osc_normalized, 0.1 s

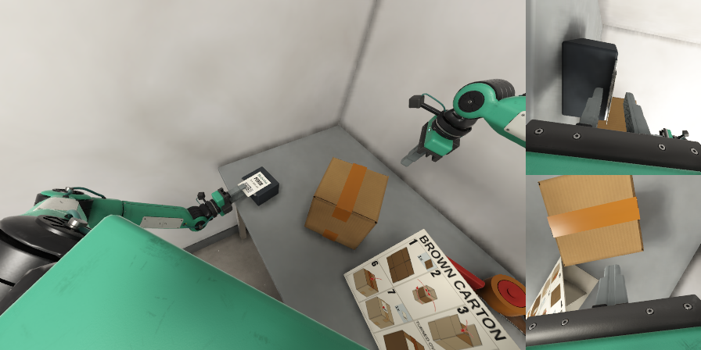R 677 -137 351, 3 22 -98, 100 -8 1, 0. L 559 336 78, 90 -44 1, -1 0 100, 30. Base. Head 26 50. Camera 125 35 797, 57 28 -77, 44 -90 0

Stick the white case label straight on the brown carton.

[0.000, 0.000, 0.000, 0.000, 0.000, 0.000, 1.00, -0.001, 0.003, 0.002, 0.000, 0.000, 0.000, 0.46, 0.000, 0.000, 0.000, 0.000, 0.000]
